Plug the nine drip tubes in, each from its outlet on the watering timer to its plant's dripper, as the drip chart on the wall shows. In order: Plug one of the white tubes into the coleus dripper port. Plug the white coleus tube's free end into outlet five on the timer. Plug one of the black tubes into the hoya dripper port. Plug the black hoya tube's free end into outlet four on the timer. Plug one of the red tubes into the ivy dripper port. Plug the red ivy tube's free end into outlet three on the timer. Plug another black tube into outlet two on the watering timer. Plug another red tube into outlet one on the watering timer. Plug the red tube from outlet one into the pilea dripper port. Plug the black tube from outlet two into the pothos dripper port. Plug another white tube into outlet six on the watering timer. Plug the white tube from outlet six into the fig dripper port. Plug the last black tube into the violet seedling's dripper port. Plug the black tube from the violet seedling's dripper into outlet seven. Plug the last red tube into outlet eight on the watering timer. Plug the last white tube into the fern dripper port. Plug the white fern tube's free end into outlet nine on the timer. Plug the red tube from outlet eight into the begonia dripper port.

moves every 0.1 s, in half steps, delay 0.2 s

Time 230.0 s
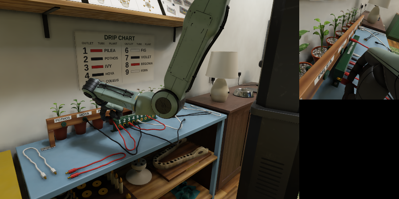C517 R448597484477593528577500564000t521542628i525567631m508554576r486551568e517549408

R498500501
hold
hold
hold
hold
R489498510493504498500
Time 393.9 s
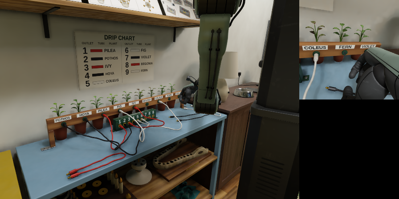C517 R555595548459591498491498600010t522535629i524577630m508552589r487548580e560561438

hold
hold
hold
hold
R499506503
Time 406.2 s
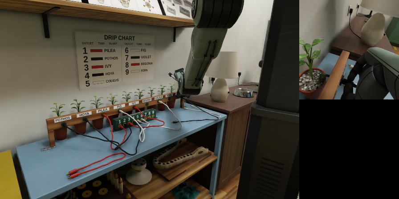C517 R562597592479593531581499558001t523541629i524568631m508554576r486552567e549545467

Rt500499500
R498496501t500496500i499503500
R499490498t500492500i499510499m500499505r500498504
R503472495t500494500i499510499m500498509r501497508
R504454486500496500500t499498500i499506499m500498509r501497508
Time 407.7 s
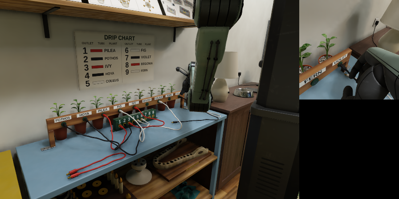C517 R560583566466593516540499591010t522535628i523577630m508552589r487548579e556560447

R494504443499464503500
R494510441499464503500
R494516443499462503500
R494522443499462503500
R495538445499464503500
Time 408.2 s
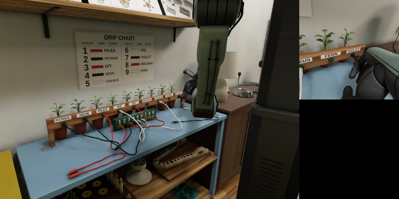C517 R558585549461592503507500600010t522535628i523577630m508552589r487548579e560564440

R494556447499464503500
R493572452497468503500
R493582460499474503500
R493576473498484501500
R493560485498494501500
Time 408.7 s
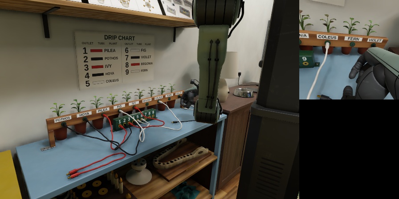C517 R556599536461592491478500598010t522535628i523577630m508552589r487548579e561567435

R494532496500498500500
hold
R500500500
hold
R497502499
R484512495
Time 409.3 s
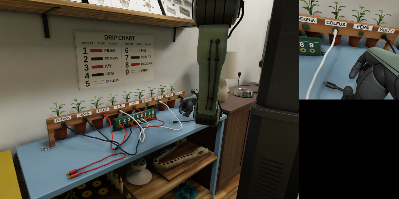C517 R555610533461591489473500596010t522535628i523577630m508552589r487548579e560568432

R467524490500498500500
R458532488
R461534489503498501500
R470532493
R484528495
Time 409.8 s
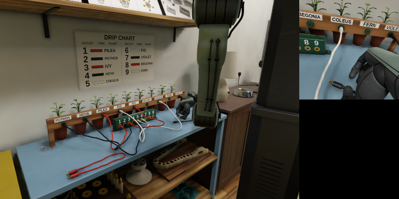C517 R549614532462592488472501596010t522535628i523577630m508552589r487548579e558569429

R491526497
R495522497
R498512501
R500504500
hold
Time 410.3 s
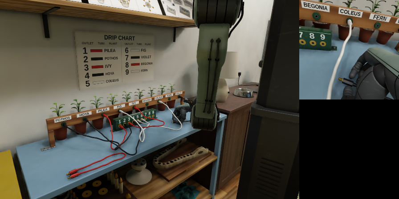C517 R544622530461591489471500596010t522536628i523577630m508552589r487548579e556570427

hold
Rt499502501i500497501
Rt499503501i500496501
Ri501495500
Rt500503500i501495500
Rt500503500i501495500
Ri500495500
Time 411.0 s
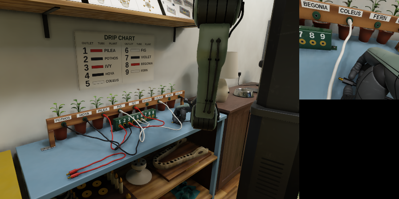C517 R544622530461591489471500596006t523537629i524573631m508552589r487548579e556570427

Rt499503501i500495500
Rt499501499i500497498
Rt500508496i502491495m500500497r500501498
Rt501515492i503485490m500500496r500500496
Rt502517492i504484490
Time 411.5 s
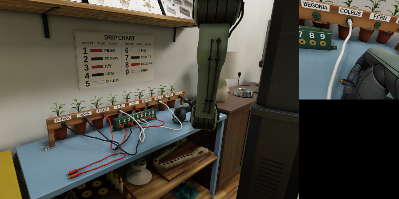C517 R544622530461591489471499596001t523539628i524568631m508552589r487548579e556570427

Rt502518492i502483490m500500496r500500497
Ri501484491m500500496r500500497
Rm500500496r500500497
Rt502518491m500500496r500501497
R500494500m500500496r500501497
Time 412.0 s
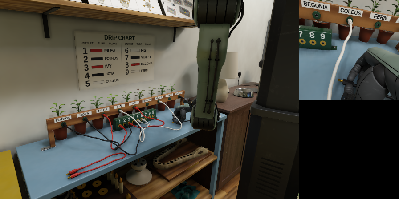C517 R544622530461591489471500596000t523540628i525566630m508552583r487549574e556570427

R502478499498502501500
R504460501498508501500t502517492i503486492m500501497r500501497
R507452502497520503500t502513494i502489494m500501497r500501497
R509454501496528506500t502509496i502492496r500501497
R511460503494532506500t502511495i502490495m500501498r500501498
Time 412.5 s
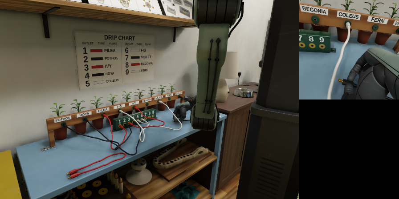C517 R545616531460591490476500597000t522541628i525566630m508553577r487550569e555571425

R512464505494536506500t502513494i502489494r500502499
R512466505496536508500t502515492i502487492m500501500
R509466501496536508500t503517491i503485491
R504466499496536508500t503518490i503484490
R497466497496536508500
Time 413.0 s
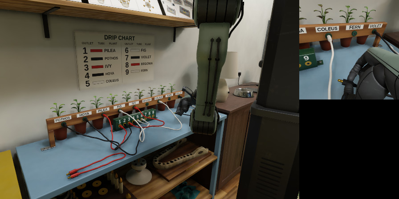C517 R548606532452588500509505599000t522541628i526566630m508554575r487552567e553573419

R487468492496534508500
R477470486496534508500
R464470480496536508500
R447472473496536508500
R430474466497534509500
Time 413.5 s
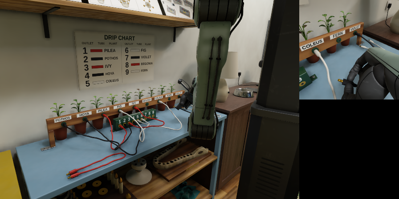C517 R544596530448584514542510590000t522541628i525566630m508554575r487552567e549575411

R419480463494532508500
R412488463494532506500
R413498471491528505500
R419520488481524500500
R428542506473520496500
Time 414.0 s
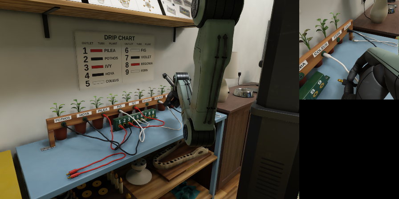C517 R523591521450582528568517571000t522541628i525566630m508554575r487552567e545576403

R443562520471512495500
R459572524473504496500
R468570517482500497500
R471562507493500498500
R473554502
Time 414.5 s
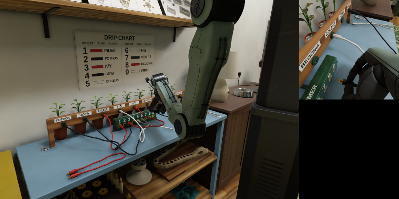C517 R508606524456589515577529557000t522541628i525566630m508554576r487552567e538573417

R481544500500500500500
R489524499
R498506501t504518490i503485491
Rt504514493i502489494
Rt503510495i501493497m500500499r500500499
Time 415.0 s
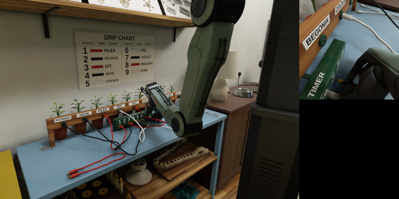C517 R502617524457589513578529556000t522541628i525566630m508554576r487552567e537573417

Rt502509496i501494498
Rt502509496r499500500
Ri501493497
hold
hold
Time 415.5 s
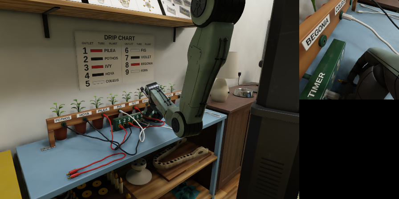C517 R502617524457589513578529556001t523541628i525567631m508554575r486552566e537573417

hold
hold
hold
hold
hold
hold
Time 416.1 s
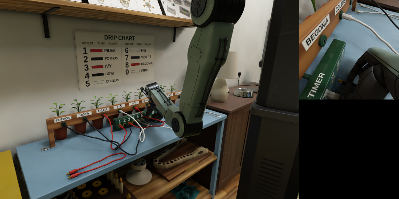C517 R502617524457589513578529556001t523541628i524567631m508554575r486552567e537573417

hold
hold
hold
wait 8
R496500501507500502500
R493498504513500506500
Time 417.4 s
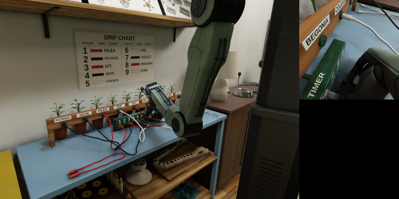C517 R502617524457589513578529556001t523541628i524567631m508554575r486552567e537573417

R492498507512500505500i502491495m500500501
R490498509507500502500t501508496i501492495
R490500509
R492500509
hold
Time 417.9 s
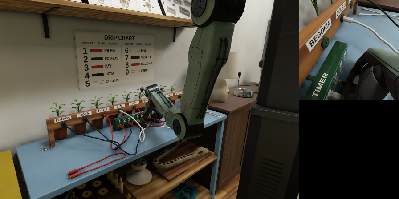C517 R500617526454587520577527558001t523541628i525567631m508554575r486552567e537574415

Rt502510495i502491495
Rt502512494i502489494
Rt503514493i503488493
R497500503t503517492i503485492
R493498504t503518490i503483490
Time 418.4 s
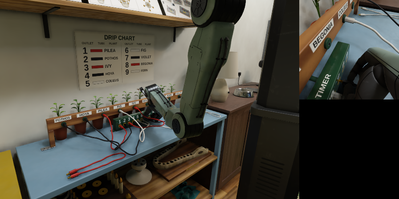C517 R500617527454587520577527558001t523541628i525567631m508554575r486552567e537573415

R489496506
R488498508
R486498509
R484498509
R483498512
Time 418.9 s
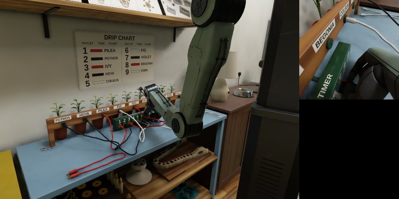C517 R499616527454587520577527558000t522541628i525567631m508554576r486552567e537573417

hold
hold
hold
hold
R494498502
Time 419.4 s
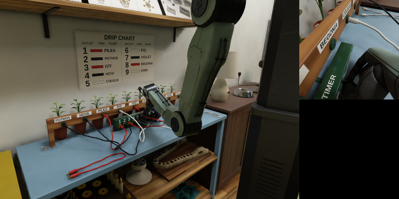C517 R498616528454587520577527558000t522542628i525567631m508554576r486552567e536573418

R497498499
R499498496
R503498495
R503498495500500500500
hold
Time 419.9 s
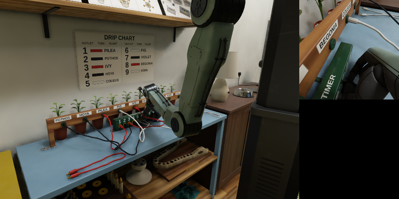C517 R498616528454587520577527558000t523542628i525567631m508554576r486552567e536573417

hold
R499498496t501509496i501491495
R497498499t500501500i500499500
Rt500499500i500501500
R497500499t500499500
Rt500499499i500500499
R498500501t500498500i500500499
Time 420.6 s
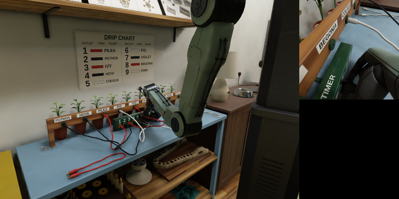C517 R498616528454586520577527558002t523540628i524569632m508554576r486552567e536573417

R500496500t501494500i500504499m500500501r500500501
R499490498t500493501i499510499m500499506r500498505
R503472495t499496500i499510499m500499507r501496508
R504454486500498500500t499500500i499505500m500500507r501498506
R502440466500488500500m500500507r501499507
R497434444499480498500i500498500m500499506r500499505
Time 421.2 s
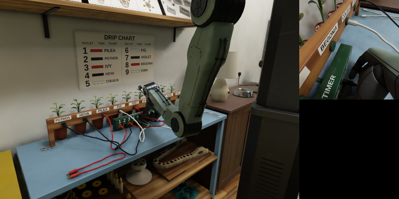C517 R498613528454586520577527558012t523534629i524578630m508553580r486550571e536573417

R492434431499476498500m500499505r500499505
R490436423500472500500i500499500
R487440420500468500500
R482446419499466498500
R474456420499464498500
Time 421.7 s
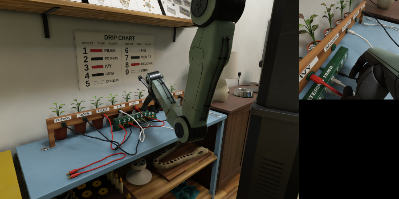C517 R497594510452587511563526573010t523535628i523577630m508552589r487548579e540575406

R470468419500462500500
R467478424500462500500
R464484428500464500500
R462492428500462500500
R461496431500462500500
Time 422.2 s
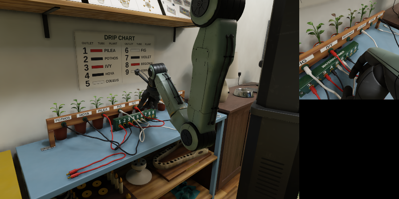C517 R489584487452588496536524590010t523535628i523577630m508553589r487548580e545576397

R459498431500462500500
R457500432500462500500
R458500434500464500500
R460502433500464500500
R459502431500462500500
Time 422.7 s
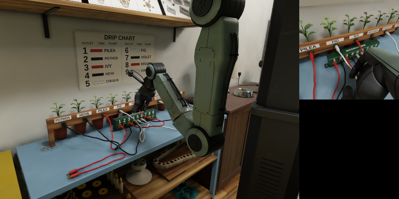C517 R478583467457589481503522598010t523535628i523577630m508553589r487548580e549576391

R457500432501462502500
R457500432501464502500
R457500432500464500500
R455502432500462500500
R456506434501462502500
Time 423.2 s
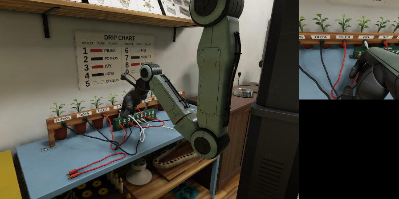C517 R468583448467589470470521593010t523535628i523577630m508553589r487548580e551576389

R454510435501464502500
R451514438499464503500
R447520441499462503500
R445528446501464502500
R439540453501464502500
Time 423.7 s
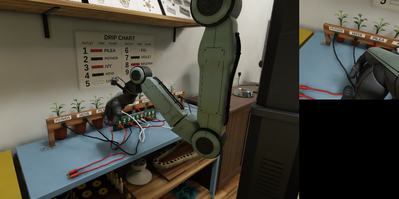C517 R455586430479590461440519577010t523535628i523577630m508553589r487548580e550576391

R434552458501464502500
R433562463501466502500
R439568467501470502500
R459564477499482504500
R481554485499492504500
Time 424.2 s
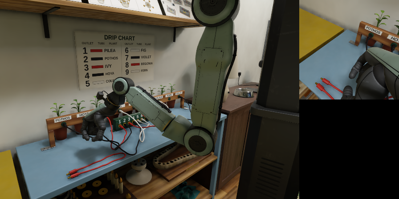C517 R439599417493590457417519553010t523535628i523577630m508553589r487548580e542576395

R493532492
hold
hold
hold
R493522485503502503500
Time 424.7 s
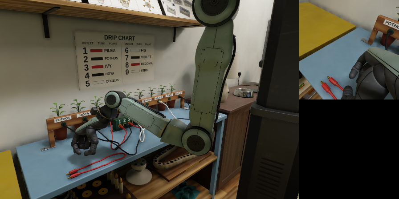C517 R435609414494590456414517547010t523535628i523577630m508553589r487548580e543576395

R486544469504504505500
R486550469504504505500
R488544476504504505500
R491538486
R496530495
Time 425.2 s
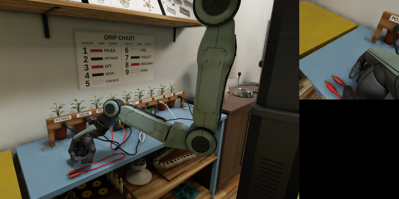C517 R432616410491591459414514550010t523535628i523577630m508553589r487548580e546576394

R497516499
hold
Ri500501501
hold
R502504499t500501500i500500501
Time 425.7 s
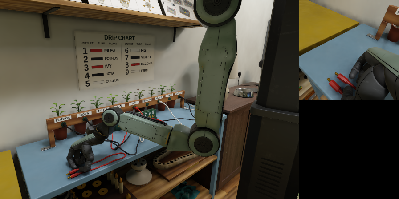C517 R431622408489591460415512551010t523535628i524577629m508553589r487548580e547576393

Rt499504500i500496501
hold
Rt499504501i500496501
Ri500496501
Rt500502500i500496500
